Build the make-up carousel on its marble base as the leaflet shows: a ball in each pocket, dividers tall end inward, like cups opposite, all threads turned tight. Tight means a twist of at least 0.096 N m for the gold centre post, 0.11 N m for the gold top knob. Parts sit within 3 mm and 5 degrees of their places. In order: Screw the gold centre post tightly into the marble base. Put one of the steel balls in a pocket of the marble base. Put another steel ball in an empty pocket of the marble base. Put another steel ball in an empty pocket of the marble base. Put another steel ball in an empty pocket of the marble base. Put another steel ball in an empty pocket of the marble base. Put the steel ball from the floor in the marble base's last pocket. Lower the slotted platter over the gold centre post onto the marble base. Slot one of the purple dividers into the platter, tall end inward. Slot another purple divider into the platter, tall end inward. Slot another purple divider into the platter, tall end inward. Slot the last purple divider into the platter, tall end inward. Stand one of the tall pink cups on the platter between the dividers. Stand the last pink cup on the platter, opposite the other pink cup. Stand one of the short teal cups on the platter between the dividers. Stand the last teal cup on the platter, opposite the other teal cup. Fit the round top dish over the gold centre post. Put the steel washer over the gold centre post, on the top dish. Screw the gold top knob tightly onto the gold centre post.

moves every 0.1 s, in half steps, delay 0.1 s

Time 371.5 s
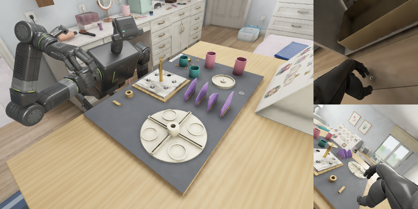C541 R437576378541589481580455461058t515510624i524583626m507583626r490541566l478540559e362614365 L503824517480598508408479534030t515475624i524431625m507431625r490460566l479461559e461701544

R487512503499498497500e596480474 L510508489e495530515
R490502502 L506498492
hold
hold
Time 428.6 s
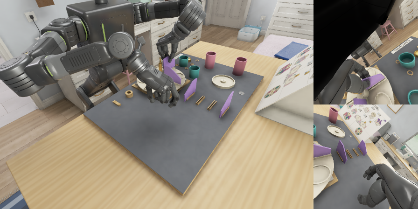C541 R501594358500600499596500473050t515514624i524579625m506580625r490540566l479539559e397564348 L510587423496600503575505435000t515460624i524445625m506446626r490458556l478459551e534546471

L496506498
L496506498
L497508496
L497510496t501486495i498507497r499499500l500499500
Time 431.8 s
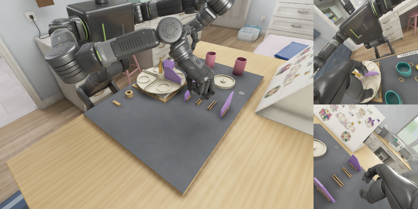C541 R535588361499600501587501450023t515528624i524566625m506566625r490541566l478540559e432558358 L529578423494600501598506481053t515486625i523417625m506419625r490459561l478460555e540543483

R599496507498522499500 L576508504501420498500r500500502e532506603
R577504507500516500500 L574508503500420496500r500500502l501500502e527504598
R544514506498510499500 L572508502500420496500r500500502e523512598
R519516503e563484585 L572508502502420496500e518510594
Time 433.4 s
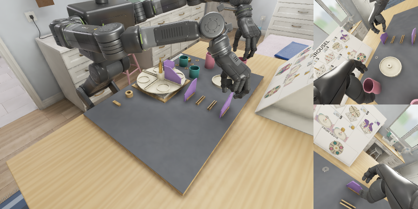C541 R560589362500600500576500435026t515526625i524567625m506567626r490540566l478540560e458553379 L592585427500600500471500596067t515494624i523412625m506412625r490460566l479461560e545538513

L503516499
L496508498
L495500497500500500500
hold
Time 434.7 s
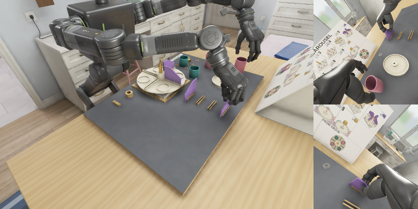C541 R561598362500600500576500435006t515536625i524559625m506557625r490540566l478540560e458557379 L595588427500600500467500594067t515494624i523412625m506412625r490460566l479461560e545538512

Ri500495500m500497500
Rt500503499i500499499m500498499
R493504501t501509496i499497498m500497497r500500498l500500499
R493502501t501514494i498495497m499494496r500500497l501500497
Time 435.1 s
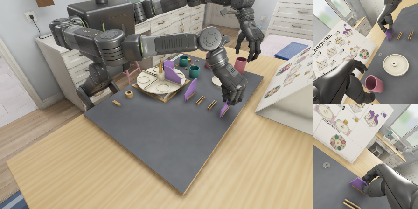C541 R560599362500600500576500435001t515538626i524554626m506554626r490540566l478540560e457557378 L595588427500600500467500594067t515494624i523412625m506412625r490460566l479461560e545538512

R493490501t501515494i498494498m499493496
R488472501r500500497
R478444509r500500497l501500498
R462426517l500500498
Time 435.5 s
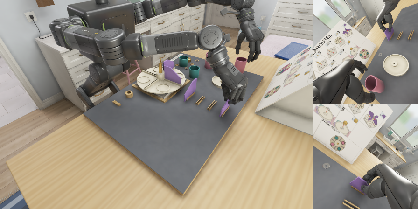C541 R561596363500600500576500435000t515540624i523555625m506554625r490540563l479540557e457556378 L595588427500600500467500594067t515494624i523412625m506412625r490460566l479461560e545538512

R441430529i499493497r500500497l500500498
R421448537r500500497l500500498
R404462546
R391468553i499494498r500501497l500501498
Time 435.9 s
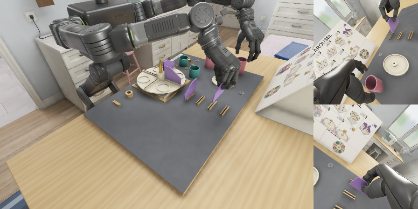C541 R551583368500600499576499435000t515540624i523554625m506554625r490540560l479540554e449550370 L595588427500600500467500594067t515494624i523412625m506412625r490460566l479461560e545538512

R383470560
R379472563502500501500
R380472561r500501499l500501498
R379472559
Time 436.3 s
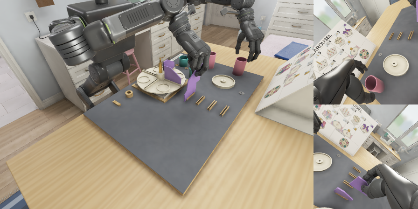C541 R530576379501600499576499435000t515540624i524554625m506554625r490541557l479541552e433547359 L595588427500600500467500594067t515494624i523412625m506412625r490460566l479461560e545538512

R379472560
R379472559r499501499
R388494556
R400528549e518474513
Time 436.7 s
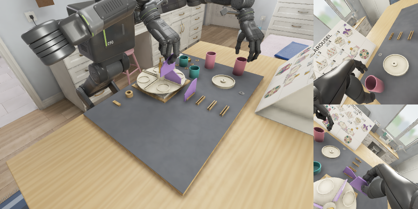C541 R507570392501600499576498435000t515540624i524554625m506554625r490542557l478541551e421543354 L595588427500600500467500594067t515494624i523412625m506412625r490460566l479461560e545538512

R427562535e526486511
R458580517e546500516
R485574504
R496556498
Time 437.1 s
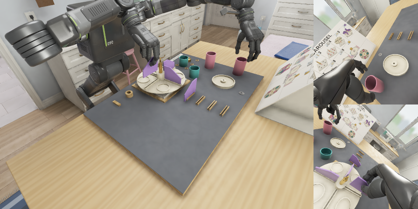C541 R492579400501600499576499435000t515540624i524554625m506554625r490542556l478541551e414544352 L595588427500600500467500594067t515494624i523412625m506412625r490460566l479461560e545539512

R500530496
hold
hold
hold
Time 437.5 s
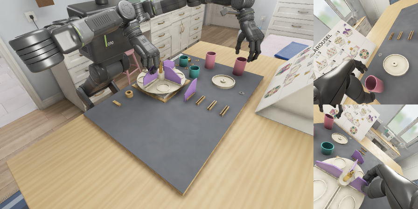C541 R492587400500600500576500435000t515540624i524554625m506554625r490542556l478541551e414547352 L595588427500600500467500594067t515494624i523412625m506412625r490460566l479461560e545539512

R497502496
hold
hold
hold
R498502495
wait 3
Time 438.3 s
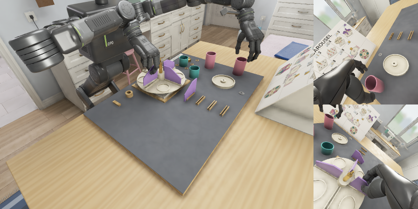C541 R492587400500600500576500435000t515540624i524554625m506554625r490542556l478541551e414547352 L595588427500600500467500594067t515494624i523412625m506412625r490460566l479461560e545539512

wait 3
R496502498500498496500
R496506503495492488500
R496508504493488488500
R496510500495492491500
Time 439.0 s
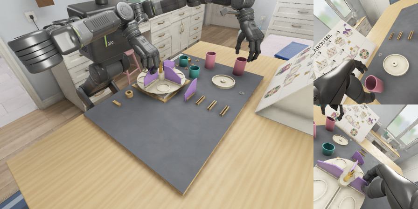C541 R492587400503600498577496437000t515540624i524554625m506554625r490542556l478541551e413548351 L595588427500600500467500594067t515494624i523412625m506412625r490460566l479461560e545539512

R496510496
R498510495
R498508495500500500500
R498508495
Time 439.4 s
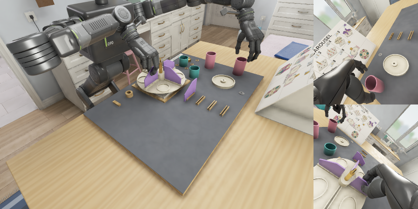C541 R492588400507600496579492440000t515540624i524554625m506554625r490542556l478541551e412549351 L595588427500600500467500594067t515494624i523412625m506412625r490460566l479461560e545539512

R498510495
R497510496
R497510496
R497510496
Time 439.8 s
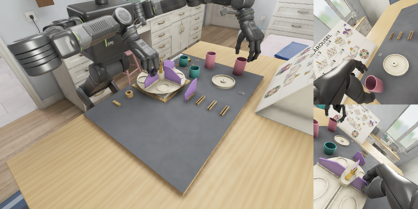C541 R492590400507600496579492440000t515540624i524554625m506554625r490542556l478541551e412550351 L595588427500600500467500594067t515494624i523412625m506412625r490460566l479461560e545539512

R498510495
hold
hold
hold
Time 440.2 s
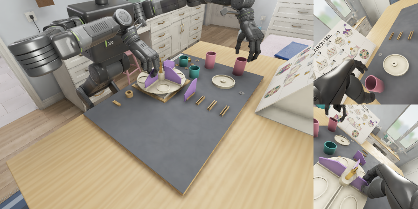C541 R492591400507600496579492440000t515540624i524554625m506554625r490542556l478541551e412550351 L595588427500600500467500594067t515494624i523412625m506412625r490460566l479461560e545539512

Rt501511496m500494497
R496502496t500504499i499497499m500497499
Rt500499500i500501500m500501500
R497500496t500499500
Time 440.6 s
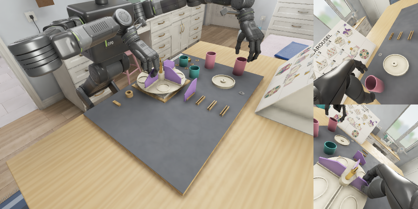C541 R492591400507600496579492440000t515539624i524554625m506554625r490542556l478541551e412550351 L595588427500600500467500594067t515494624i523412625m506412625r490460566l479461560e545539512

R497490496t500499500i500502500m500502500
R498476495t500498500i500503500m500502500
R503450495t500496500i500505500m500505500
R513432491t500490500i500510500m500510500r500498503l500499501
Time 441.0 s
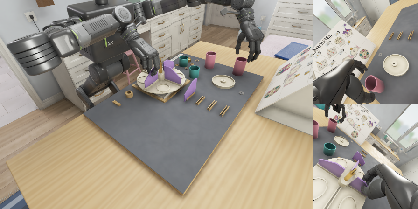C541 R492588400507600496579492439004t515537624i524556625m506556625r490542556l478541551e412549351 L595588427500600500467500594067t515494624i523412625m506412625r490460566l479461560e545539512

R545440482501502503500t500490500i500509500m500510500r500498506l500498505
R579466470504504504500r500499505l500499504
R604498462504504506500r500500503l501499506
R612522459504504506500i500501500r500500502
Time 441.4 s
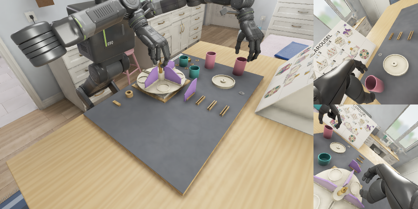C541 R503577396505600497578495438024t515527624i524567625m506567625r490541561l478540555e417544353 L595588427500600500467500594067t515494624i523412625m506412625r490460566l479461560e545539512

R609536460504504504500r500500502l501499504
R601538463504504502500r500500502l500500502
R585540468502504501500r500500502
R563538476r500500502l500500501
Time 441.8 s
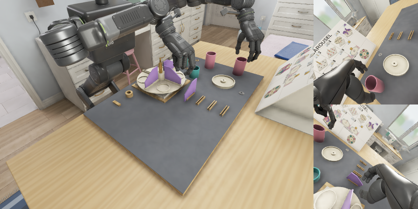C541 R524583389500600500577500436026t515526624i524567625m506567625r490541564l478539559e430547358 L595588427500600500467500594067t515494624i523412625m506412625r490460566l479461560e545539512

R539534484500502500500r500500502
R516526490
R503516495
hold
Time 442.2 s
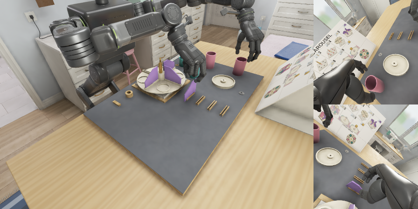C541 R532588387499600500576501435026t515526624i524567625m506567625r490541566l478539560e437549361 L595588427500600500467500594067t515494624i523412625m506412625r490460566l479461560e545539512

hold
hold
hold
R498512499t500503500i500498500m500497500
R496524498t500505500i500495500m500495500
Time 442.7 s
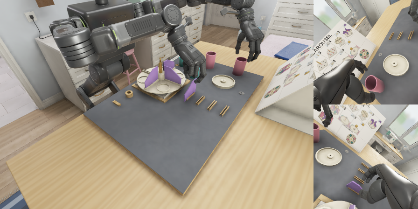C541 R532589387500600500576500435026t515526624i524567625m506567625r490541566l478539560e437550361 L595588427500600500467500594067t515494624i523412625m506412625r490460566l479461560e545539512

R496538498m500495500
R497546496t500504500i500495500m500495500
R499540497t500504500i500495500m500495500
R498528499t500504500i500495500m500495500
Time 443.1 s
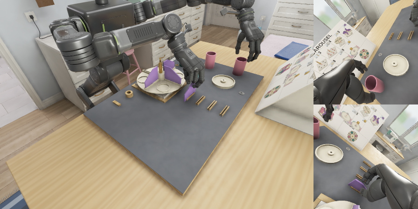C541 R532596387500600500576500435015t515532624i524562625m506561625r490541566l478539560e437553361 L595588427500600500467500594067t515494624i523412625m506412625r490460566l479461560e545539512

R496514498t500504500i500495500m500495500
R496508498t500504500i500495500m500495500
Rt500504500i500495500m500495500
Rt500504500i500494500m500495500
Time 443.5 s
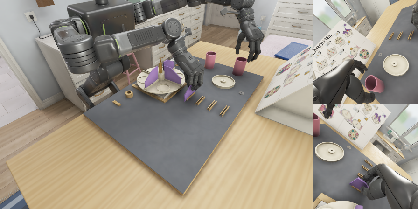C541 R532599387500600500576500435004t515536624i524556626m506555626r490541566l478539560e437554360 L595588427500600500467500594067t515494624i523412625m506412625r490460566l479461560e545539512

Rt500501500i500497500m500498500
R496500498t501506498i499498499m500498498l501500499
R496488498t501512496i498497498m499496497r500500497l501500497
R494470499500502500500t502516494i498495497m499494496
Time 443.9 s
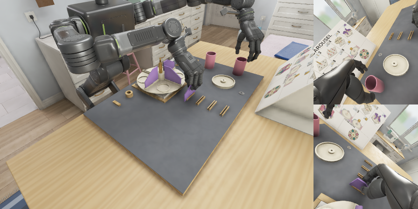C541 R532598387500600500576500435001t515537625i524553626m506553625r490541566l479539559e437554360 L595588427500600500467500594067t515494624i523412625m506412625r490460566l479461560e545539512

R487442505500512500500t501514495i499494497r500500497
R476422513500526500500i499492497m500493497r500500497l501501497
R463408524500542500500
R454406531500552500500r500500497e563418567
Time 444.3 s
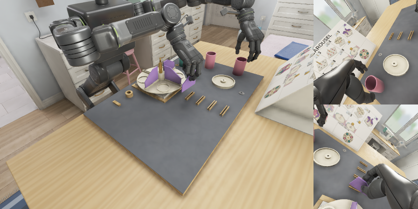C541 R529586389500600500568500427000t515539624i524553625m506553625r490540562l479540556e438549361 L595588427500600500467500594067t515494624i523412625m506412625r490460566l479461560e545539512

R448408537500560500500r500501497l500500498e560392581 Le507518521
R446412538500564500500e551372595
R443420539501568503500r500501497l500500498e549372609
R438424540501570503500e542380617
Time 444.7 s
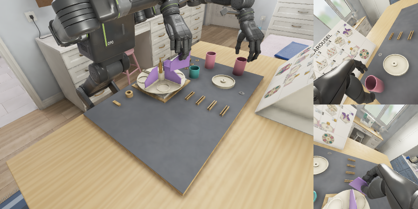C541 R520568396501600500533500406000t515539624i524553625m507553625r490541559l479540553e440531368 L595588427500600500467500594067t515494624i523412625m506412625r490460566l479461560e545538512

R431436544501570503500e535390622
R426450550500570500500r500501498l500501499e529400626
R419474556500570500500e525414626
R415500558499568502500e523426625
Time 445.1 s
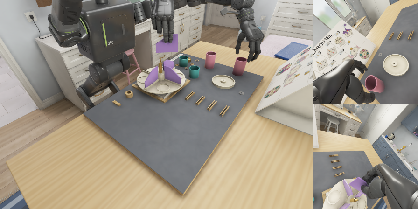C541 R507557406501600500487500401000t515539624i524553625m507553625r490542557l479541552e438509382 L595588427500600500467500594067t515494624i523412625m506412625r490460566l479461560e545538512

R416530557501566503500e531452609
R423554551502562501500e549490576
R441586538502552501500e572532540
R462606523502542501500e590564516
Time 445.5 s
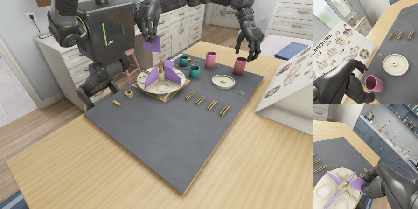C541 R492563418501600500447500415000t515539624i524553625m507553625r490542556l478541551e435498393 L595588427500600500467500594067t515494624i523412625m506412625r490460566l479461560e545538512

R479608510501526503500e594578509
R490594502e586576511
R494570499e574562521
R496544500e560544528
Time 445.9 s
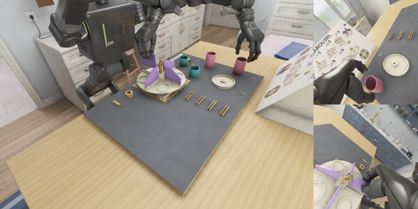C541 R489583420500600500435500424000t515539624i524553625m507553625r490542556l478541551e444511387 L595588427500600500467500594067t515494624i523412625m506412625r490460566l479461560e545539512

R496522498e549526536
Re542514541
hold
hold
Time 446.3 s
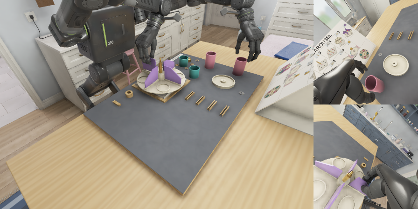C541 R489587420500600500435500424000t515539624i524553625m507553625r490542556l478541551e447516385 L595588427500600500467500594067t515494624i523412625m506412625r490460566l479461560e545538512

hold
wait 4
R497502496497498501500
R504504497493496505500e557524551
R506508496489494508500e567538553
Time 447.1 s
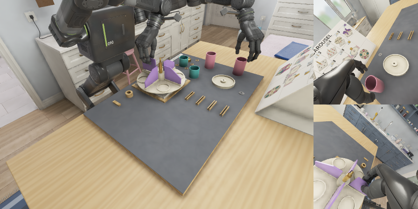C541 R489587420499600499436499424000t515539624i524553625m507553625r490542556l478541551e447516385 L595588427500600500467500594067t515494624i523412625m506412625r490460566l479461560e545539512

R504510497492494507500e562540546
R497510496e548528542
R493506496e542520541
R493508496e540518540
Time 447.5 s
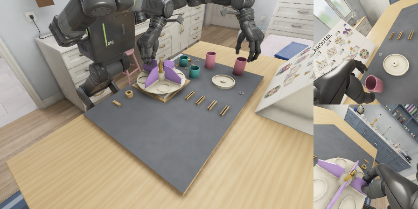C541 R490588420495600495438493422000t515539624i524553625m507553625r490542556l478541551e451521385 L595588427500600500467500594067t515494624i523412625m506412625r490460566l479461560e545538512

R495508497
R497510496
R497510496
R497510496
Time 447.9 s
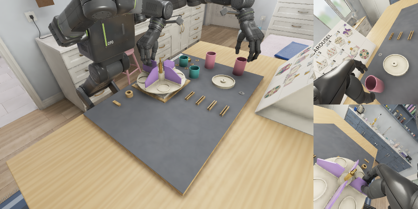C541 R490589420495600495438493422000t515539624i524553625m507553625r490542556l478541551e451523384 L595588427500600500467500594067t515494624i523412625m506412625r490460566l479461560e545538512

R497510496
R497510496
hold
R494502499 L496500500
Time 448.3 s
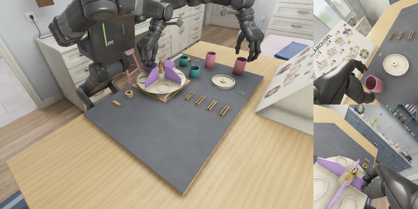C541 R490591420495600495438493422000t515539624i524553625m507553625r490542556l478541551e452524384 L595588427500600500467500594067t515494624i523412625m506412625r490460566l479461560e545538512

hold
hold
R497502496 L494500499
hold
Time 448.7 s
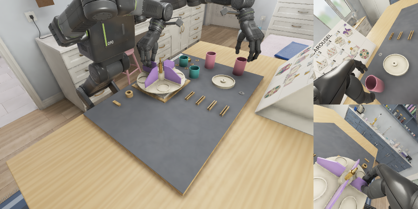C541 R489591420495600495438493422000t515539624i524553625m507553625r490542556l478541551e452524384 L595588427500600500467500594067t515494624i523412625m506412625r490460566l479461560e545538512

hold
hold
R498502495t501510497i499495498m499494497r500501500l500501500 L494516499t500497500i500502500m500502500
R498500495t500504499i499498499m500498499 L492532498t500494500i500505500m500505500
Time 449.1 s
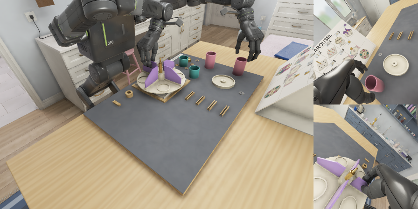C541 R490591420495600495438493422000t515539624i524553625m507553625r490542556l478541551e452524384 L595588427500600500467500594067t515494624i523412625m506412625r490460566l479461560e545538512

Rt500499500i500501500m500501500r500499500l500499500 L492540498
R497496496t500499500r500499500l500499500 L492532498t500495500i500505500m500505500
R496486498t500498500i500502500m500502500 L494520499t500496500i500505500m500505500
R495470497t500498500i500502500m500502500e528484552 Lt500496500i500505500m500505500
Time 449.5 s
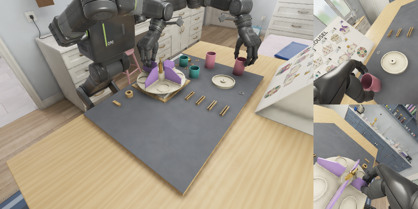C541 R490590420495600495438493422002t515537624i524554625m507554626r490542556l478541551e452524384 L595595427500600500467500594055t515488624i523418625m506418625r490460566l479461560e546541513

R493446492500490500500t500495500i500506500m500506500r500500501l501500501e514456558 Lt500496500i500505500m500505500
R487428485500478500500t500495500i500507500m500507500r500500503l500500503e496434558 Lt500496500i500505500m500505500
R478426473501456498500t500497500r500499503l501499503e471418550 Lt500496500i500505500m500505500
R467436459501434498500r500499507l501499506e445410540 Lt500496500i500505500m500505500
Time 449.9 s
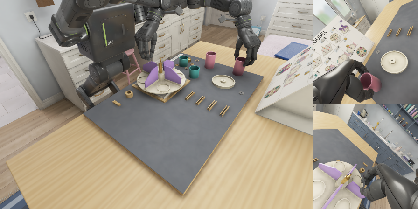C541 R489579419496600495446494416013t515532624i524560625m507561625r490542558l478541553e447515385 L595595427500600500467500594045t515484624i523424625m506424625r490460566l479461560e546541513

R460454445501420498500e427418526 Lt500501500i500505500m500505500
R456470440503418499500e426446501 L492498498t500498500i500501500m500501500
R455482438502416501500r500500502l500500502e422468486 L487490496t501491499i500502499m500502499r500500499l500499499
R455484438502414501500r500500502e418492466 L476476490t501484498i500504499m500504498r500500497l500500497
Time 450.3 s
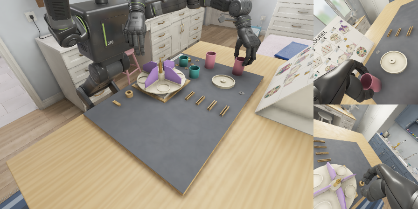C541 R483571411500600495489495401015t515532624i524562625m507562626r490541564l479540558e425501381 L595595427500600500467500594043t515485624i523427626m506427626r490460566l479461560e546541513

R456486440502412501500e419524447 L448464479501500498500t501484497i500506499m500506498l501500497
R456486440502414501500e420552436 L419456469i499508499m500508498r500500497l501500497
R455488438502414501500e416564440 L392456457t501486498i499509499r500500497l501499497e490470529
R454486435502416501500e413568455 L379456451e489466522
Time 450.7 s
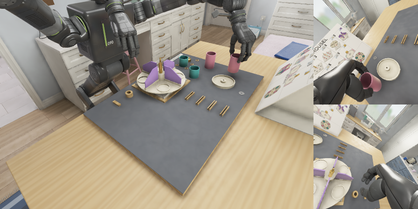C541 R474567398501600497552497415015t515532624i524562625m507562626r490541566l479539559e398509365 L584588423501600500466500594040t515482624i524426625m507427625r490460562l479461556e545537514

R452486434502416501500e417570470 L370456447r500500497l500500498e486466515
R452488434501422503500e432564484 L371458449t502485497r500499497l500500498e488468512
R457492438501432503500e456546494 L371458449e486466506
R462500446501446503500 L373458450e483464503
